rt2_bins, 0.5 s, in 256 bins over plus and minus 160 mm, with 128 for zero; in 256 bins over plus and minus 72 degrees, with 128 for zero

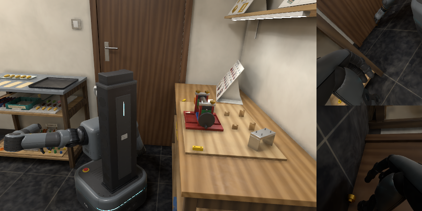R 454 -532 72, 45 -62 -64, 87 47 15, 24, tips 17 18 124, 26 75 125, 6 44 75, -13 40 66. L 447 269 345, 0 0 -100, -28 96 0, 35, tips 17 -21 123, 26 -72 124, 6 -72 124, -13 -40 67. Base. Camera -1070 685 1283, 63 -69 -37, -73 -69 4

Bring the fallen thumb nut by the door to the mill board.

0 131 123 123 129 127 130 205 128 133 127 128 124 128 128 128 127 128 128 127 128 128 128 128 128 128 162 128 128 128 128 128 128 128 128 128 128 128 128 128 128 128
